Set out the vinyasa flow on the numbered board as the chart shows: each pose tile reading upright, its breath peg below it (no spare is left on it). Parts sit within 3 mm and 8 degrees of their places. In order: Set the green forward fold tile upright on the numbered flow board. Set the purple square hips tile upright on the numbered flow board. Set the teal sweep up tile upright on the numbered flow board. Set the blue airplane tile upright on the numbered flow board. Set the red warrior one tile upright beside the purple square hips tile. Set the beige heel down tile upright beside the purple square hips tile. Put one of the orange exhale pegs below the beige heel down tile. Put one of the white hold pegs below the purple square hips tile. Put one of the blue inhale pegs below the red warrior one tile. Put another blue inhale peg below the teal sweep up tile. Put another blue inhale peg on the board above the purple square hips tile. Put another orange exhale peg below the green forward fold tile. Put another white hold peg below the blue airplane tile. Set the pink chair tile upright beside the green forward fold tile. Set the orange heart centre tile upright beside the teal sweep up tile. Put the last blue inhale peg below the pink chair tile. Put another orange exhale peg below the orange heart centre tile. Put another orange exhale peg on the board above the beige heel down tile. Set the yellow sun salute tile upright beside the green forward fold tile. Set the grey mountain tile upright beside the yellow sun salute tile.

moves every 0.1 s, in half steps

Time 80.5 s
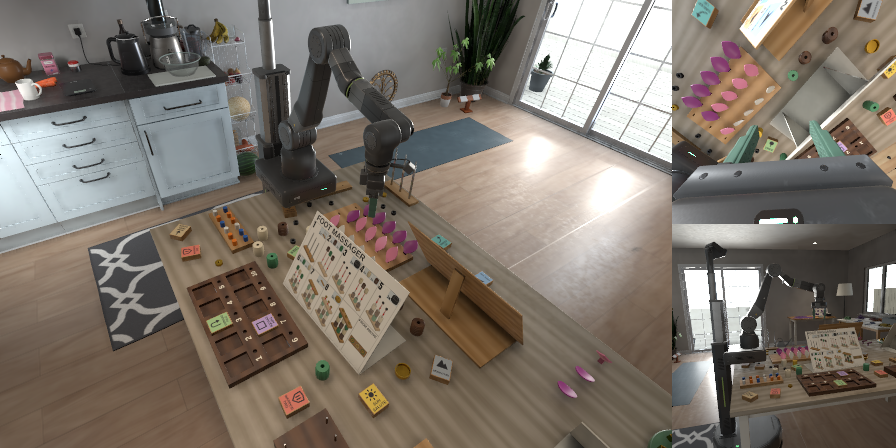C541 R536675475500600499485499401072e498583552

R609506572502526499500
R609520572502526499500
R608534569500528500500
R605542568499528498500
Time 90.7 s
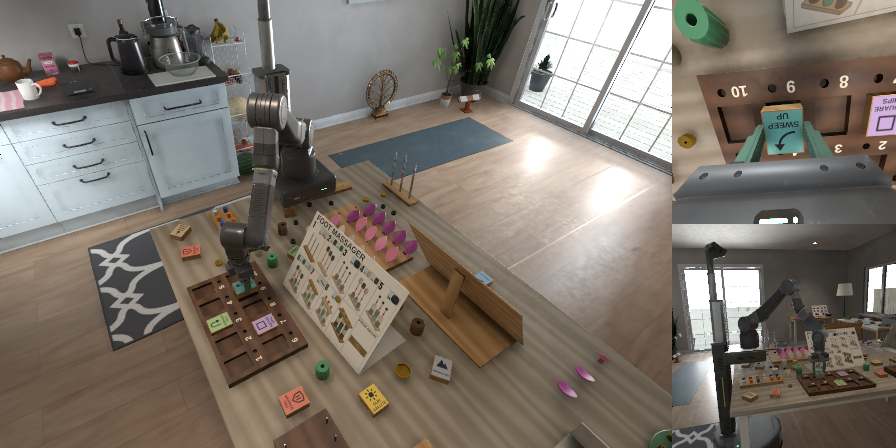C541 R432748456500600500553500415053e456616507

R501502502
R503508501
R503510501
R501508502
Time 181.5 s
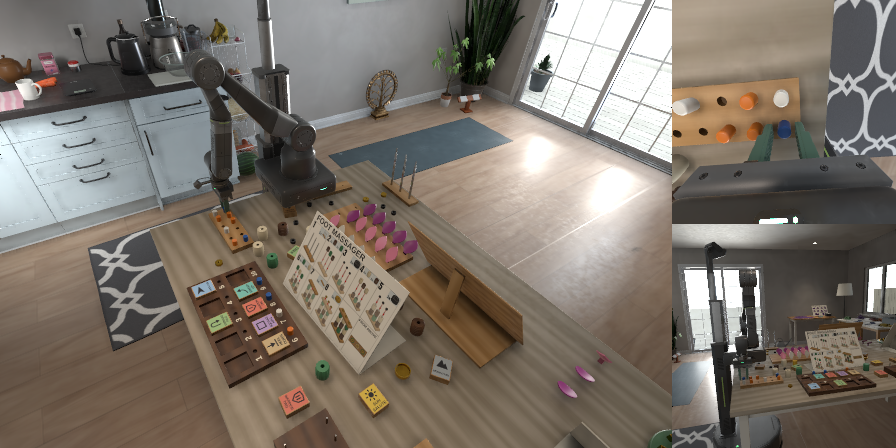C541 R392753564500600500444500583030e402603551

hold
hold
hold
hold
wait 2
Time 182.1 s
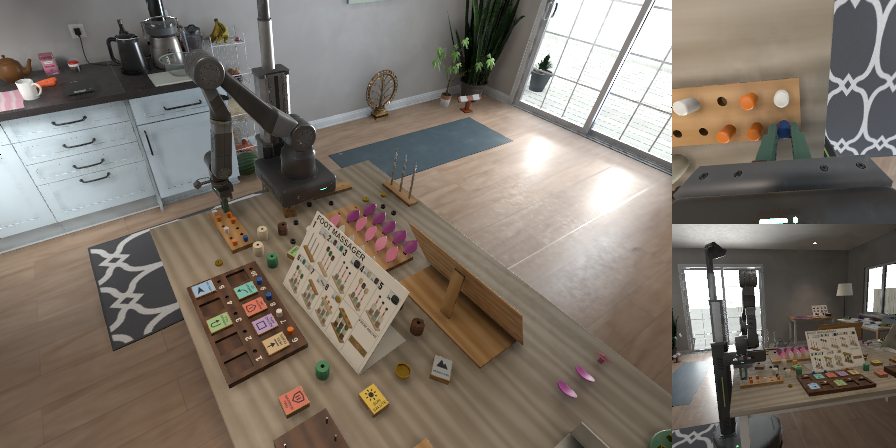C541 R392753564500600500444500583017e402603551

R503486501
R502468499
R504444490
R510430472
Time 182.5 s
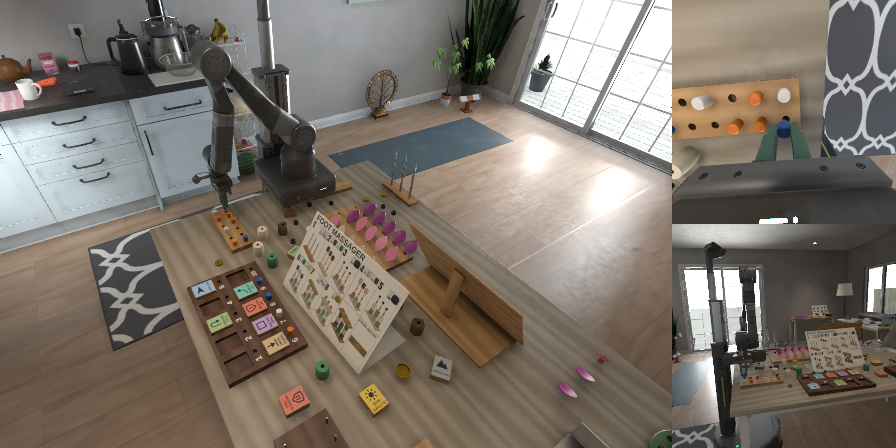C541 R392745562500600500444500583017e408597554

R522430437
R533440405
R539458383
R540474376500502500500
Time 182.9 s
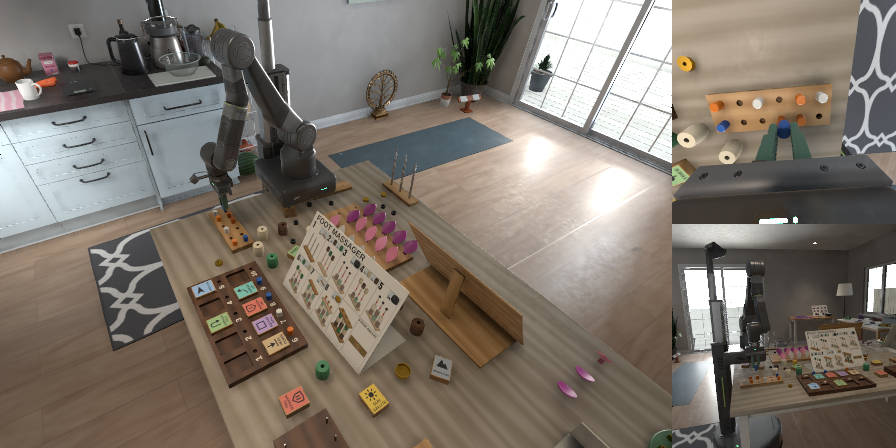C541 R399733541500600500445500583017e426588551

R541488371
R543496371
R543500371
R543500371
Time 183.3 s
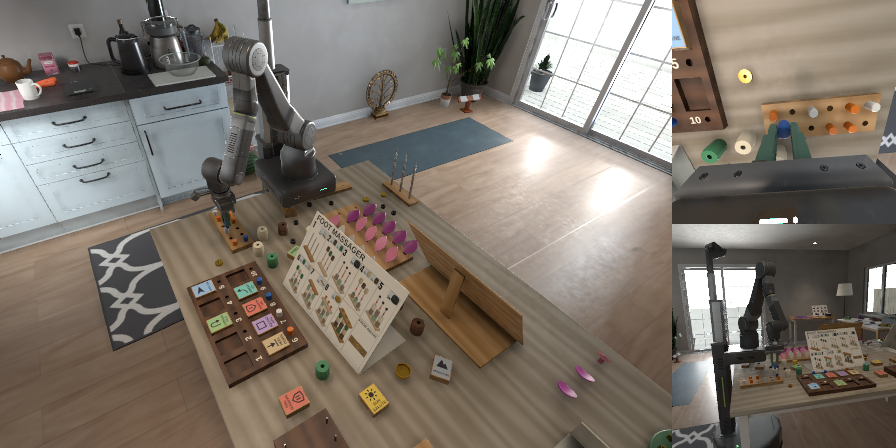C541 R407732514500600501445499584017e438589540

R543502371
R541502371
R541500371
R542500373497502499500
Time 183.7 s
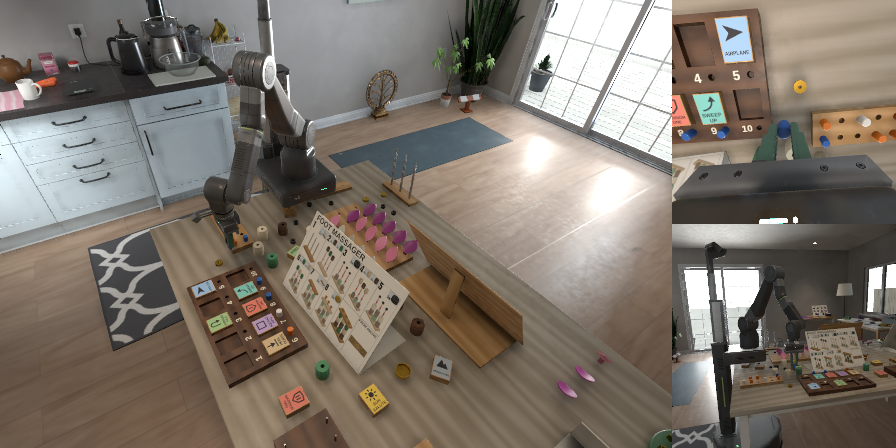C541 R416732486500600501445499584017e446595528

R542500373
R542500373
R542500373
R542500373
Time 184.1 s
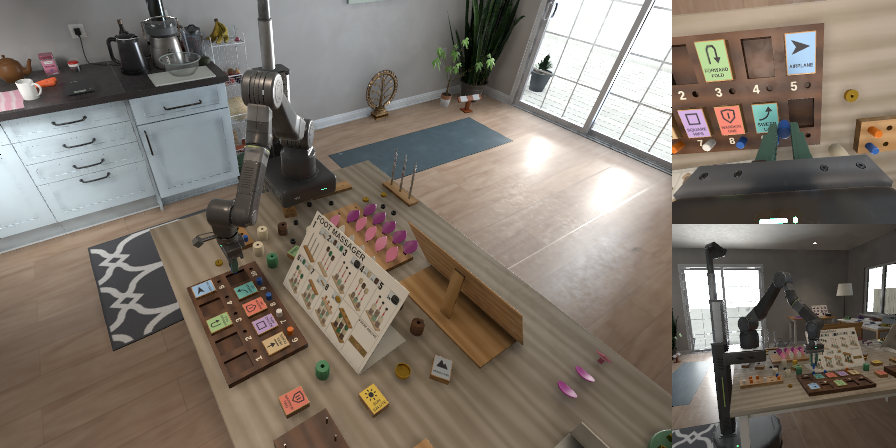C541 R425733458500600500446500584017e452604517

R542500373
R540502374
R540508376500502500500
R539518378
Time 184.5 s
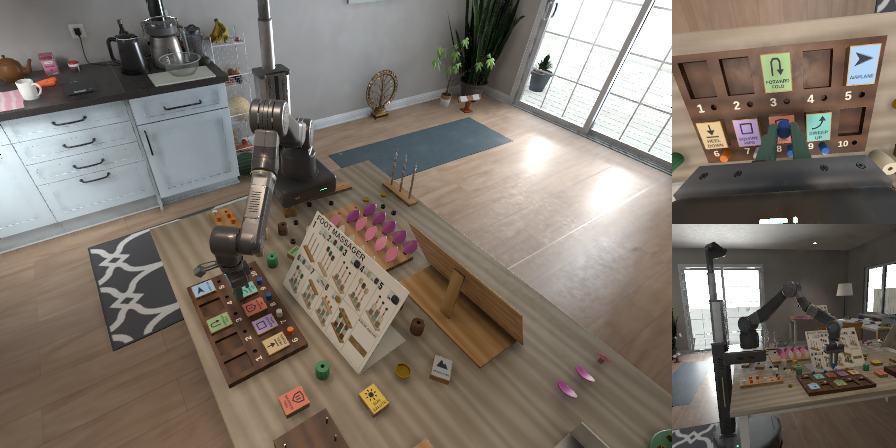C541 R434734431500600501447499585017e457619504

R533532396
R525542423
R512544461
R504540488
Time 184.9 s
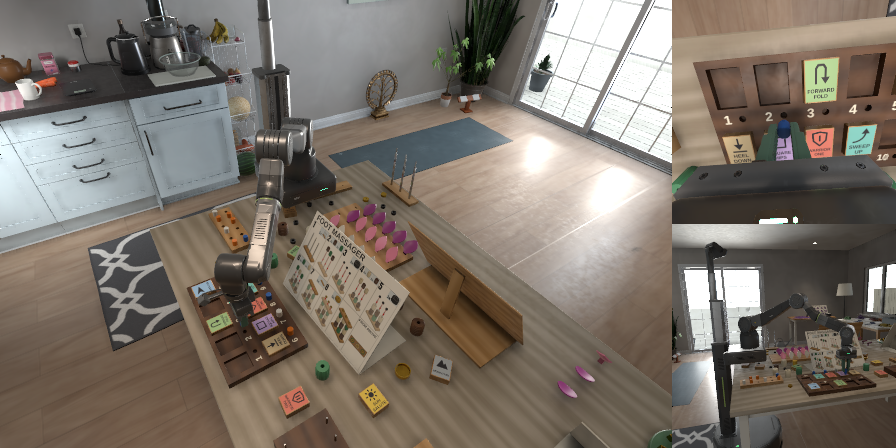C541 R438743417500600501447499585017e460638494

R500526500
R501514502
hold
hold
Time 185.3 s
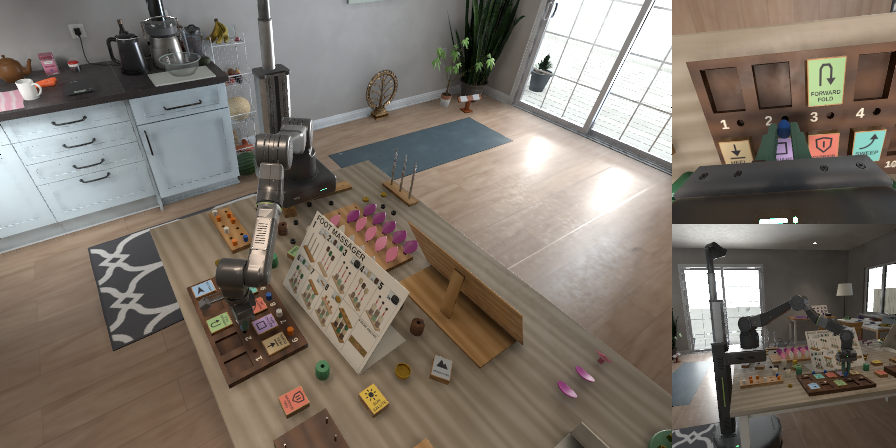C541 R438746417500600500447500585017e460640493

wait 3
R500496504
R499496507
hold
hold
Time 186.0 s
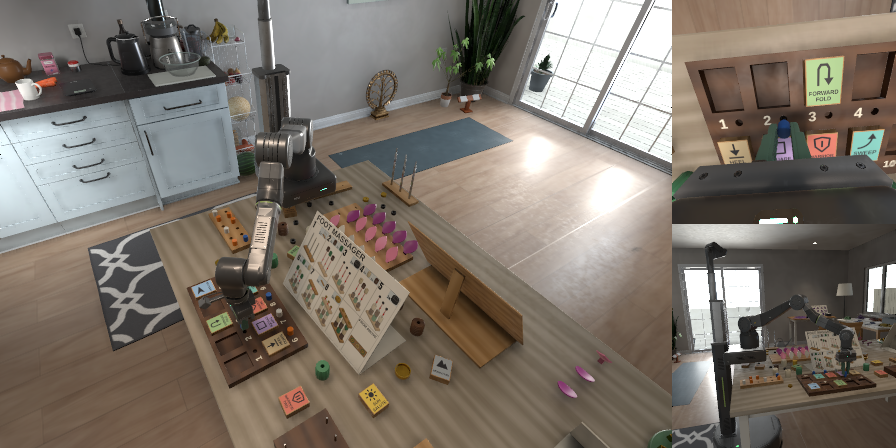C541 R438746417500600500447500585017e460640494

hold
R501500502
R501506502
R501508502
R501510502
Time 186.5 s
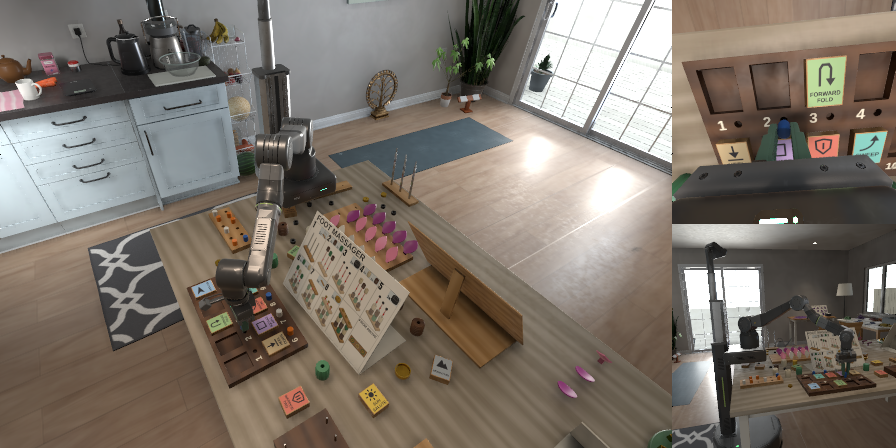C541 R438748417500600500447500585017e460641493

R501508502
R501510502
R501508502
R501510502
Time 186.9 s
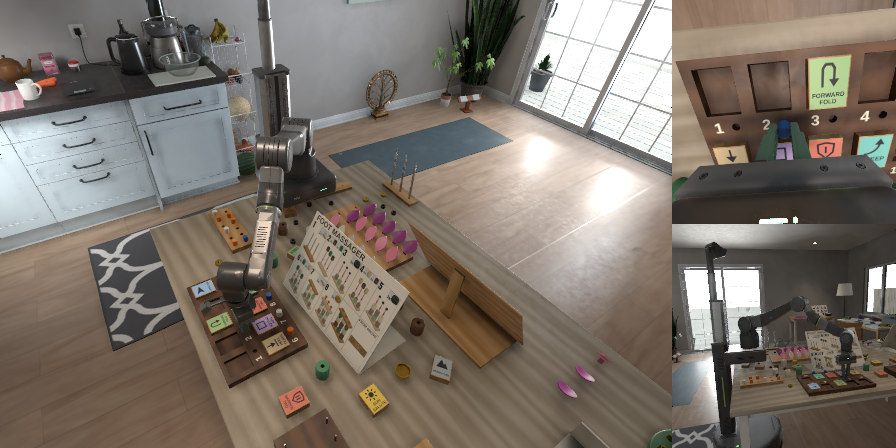C541 R438750417500600500447500585017e460642493

R501508502
R501510502
R501510502
R501510504
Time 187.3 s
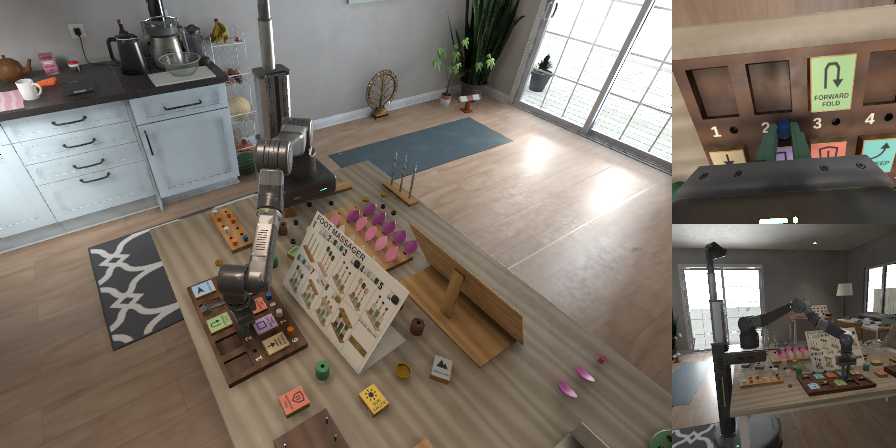C541 R438753417500600501447500585017e460644492

R501508504
hold
R501498502500500500500
hold
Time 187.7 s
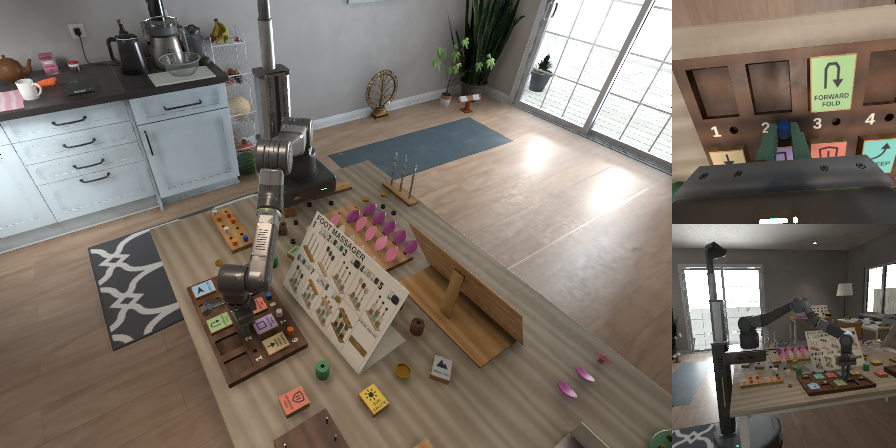C541 R438753417500600500447500585017e460644492

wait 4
R501498502500500500510
R501498502500500500508
hold
hold
hold
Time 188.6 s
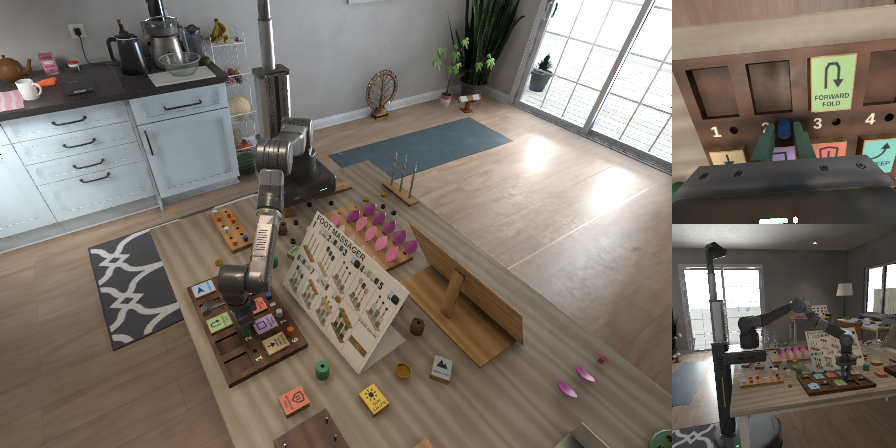C541 R438753417500600500447500585025e460644492

hold
hold
R500486504
R500468504
R497450519
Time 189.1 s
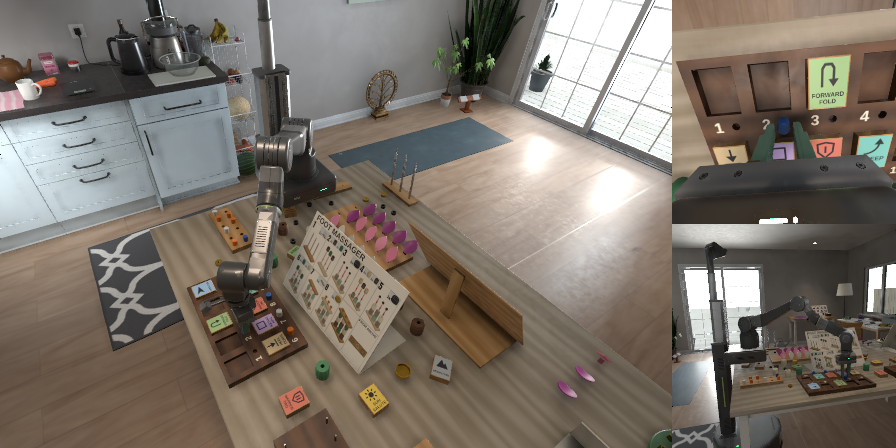C541 R438749417500600500447500585025e460642493

R490442541498500501506
R479446577
R471460609
R467474627
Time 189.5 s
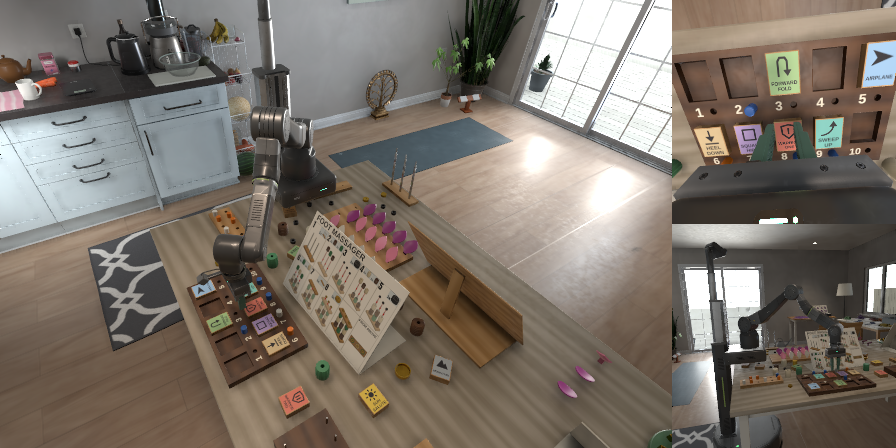C541 R433739435500600499447501585031e458624501

R467484632502498499500
R465492633
R465496633
R466496635
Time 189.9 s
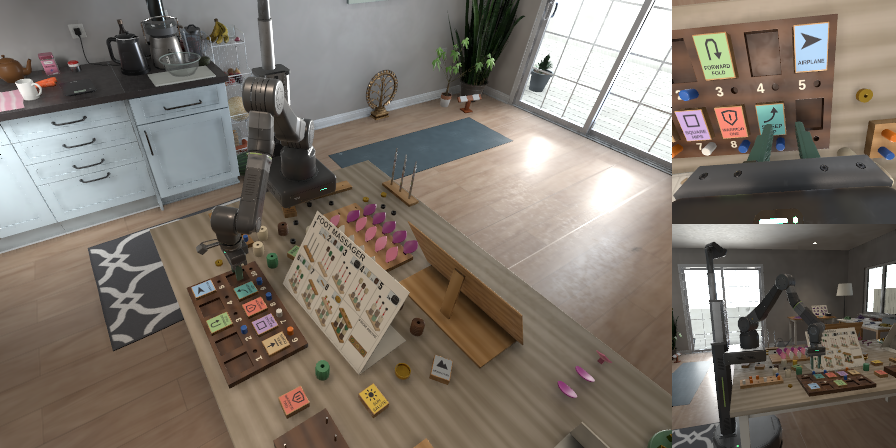C541 R426738463500600500446500584031e453608513

R466496635
R465498633
R465498633
R465498633500498500500
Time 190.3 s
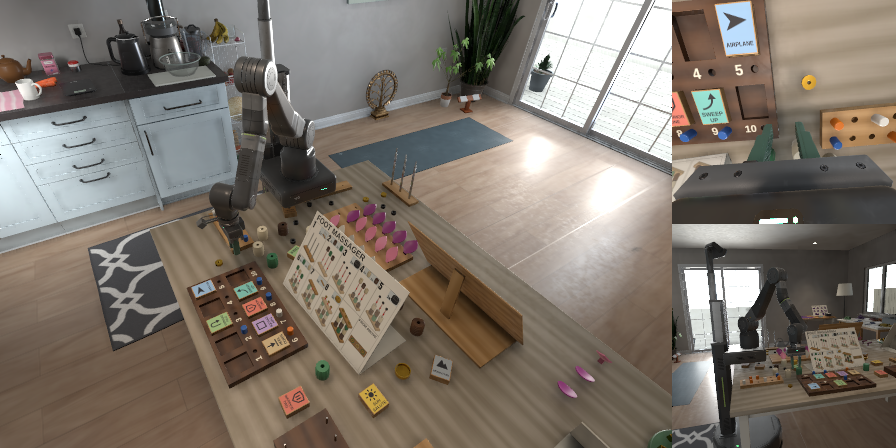C541 R418737491500600499446501584031e447598524

R465498633
R465498633
R467500632
R467502632
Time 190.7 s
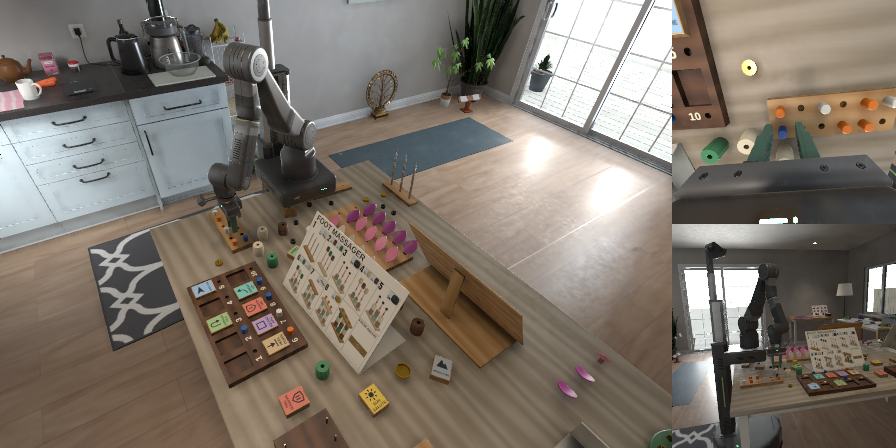C541 R411737520500600499445501584031e438592535

R466506630
R469514620
R474522606503498501500
R482530572
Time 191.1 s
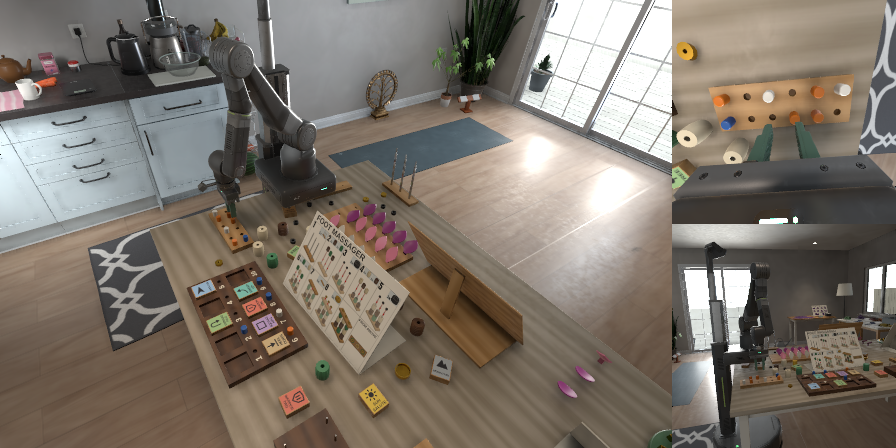C541 R404741544500600500444501583031e427592543

R490536534
R497530510
R501518502
R503508501
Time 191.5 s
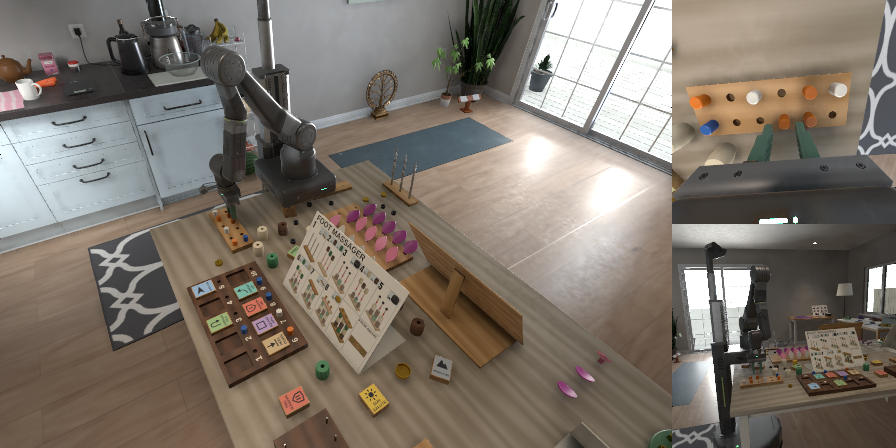C541 R403746546500600500444500583031e420597541

hold
hold
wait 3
R501500497
hold
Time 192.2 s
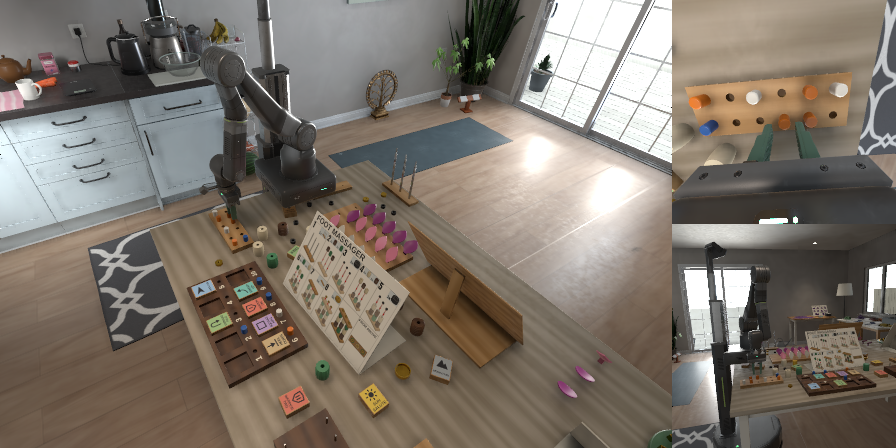C541 R403747546500600500444500583031e420597540

hold
hold
R501516504
R502532506
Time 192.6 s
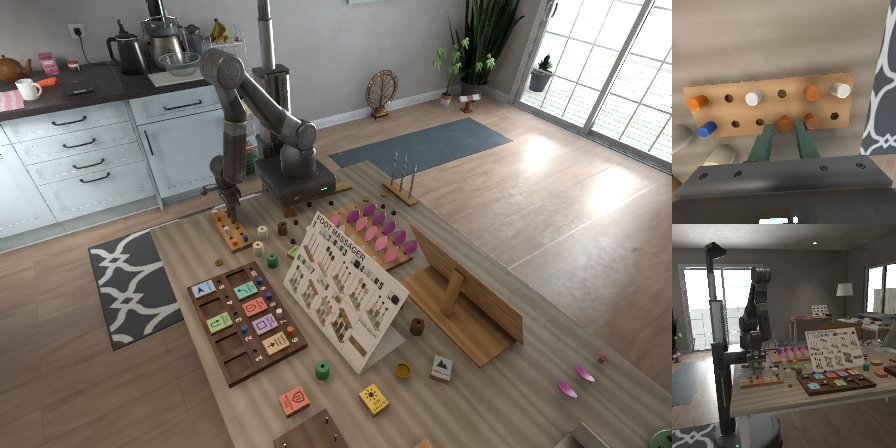C541 R403749546500600500444500583031e419598539

R501532504
R501522502
hold
hold
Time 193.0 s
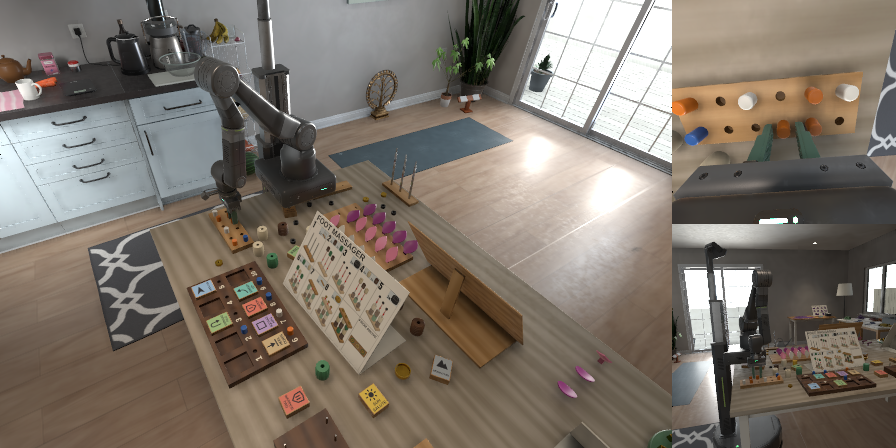C541 R403753546500600500444500583031e415604536

R502500499
R502500499500500500468
hold
hold
hold
